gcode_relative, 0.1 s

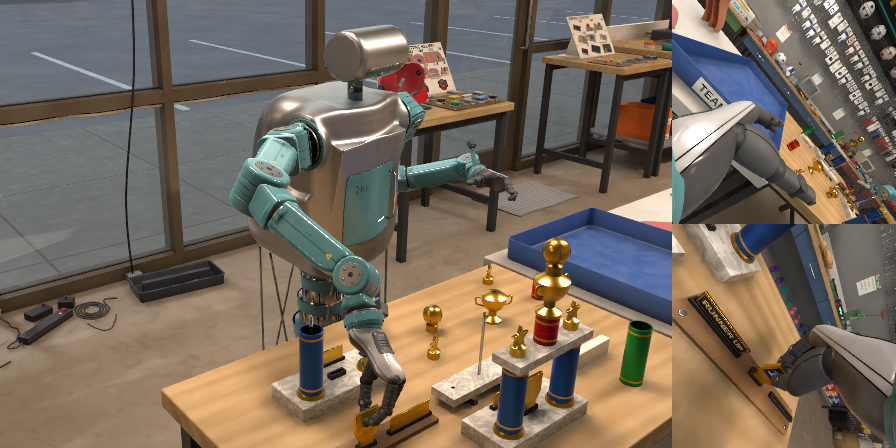R 593 -626 68, -9 -36 -93, 97 -23 0, 1, tips 15 38 124, 21 54 126, 4 55 125. L 323 328 149, 25 -97 3, -96 -24 14, 96, tips 15 12 123, 21 -106 124, 4 -106 125. Base. Camera 1145 -1441 781, -57 74 -36, 79 61 1

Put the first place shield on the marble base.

T1 G91 G1 X0.0 Y0.0 Z0.0 A0.0 B0.0 C0.0 S0.0
T1 M100 (index) -0.1 -0.9 -0.7
